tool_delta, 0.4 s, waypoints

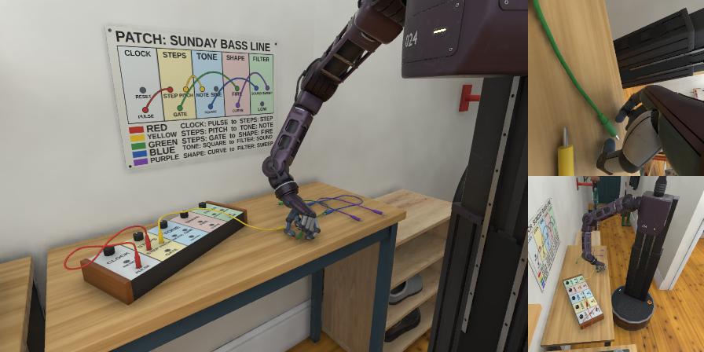R 87 377 691, -19 91 -38, 89 0 -45, 16, tips 15 18 90, 15 56 91, 6 37 56, -8 35 49, -18 34 45. Base. Camera 378, 0 28 96, 100 2 0

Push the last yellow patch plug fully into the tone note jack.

R493495483501505504495t499505500i500501500m500500505r500499505l500499503 B500500500
